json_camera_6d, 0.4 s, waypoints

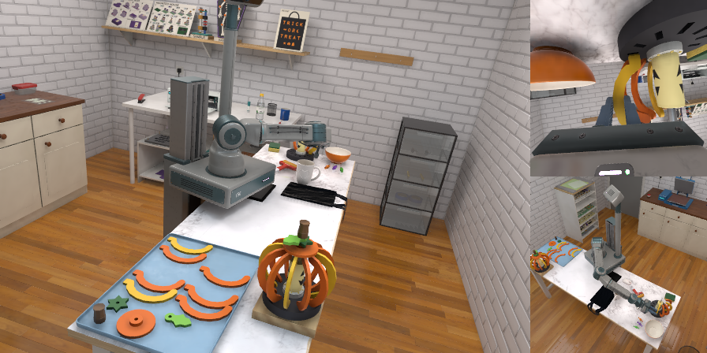R 308 -198 2206, 7 -2 100, -98 -19 6, 19. Base. Camera 738, 11 -92 -38
{"arm": {"position": [0.308, -0.198, 2.206], "rotation": [-0.193, 0.981, 0.037, -0.979, -0.195, 0.064], "gripper": 0.019}, "base": [0.000, 0.000, 0.000]}

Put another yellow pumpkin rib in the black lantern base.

{"arm": {"position": [0.308, -0.196, 2.207], "rotation": [-0.192, 0.980, 0.054, -0.979, -0.196, 0.063], "gripper": 0.000}, "base": [0.000, 0.000, 0.000]}
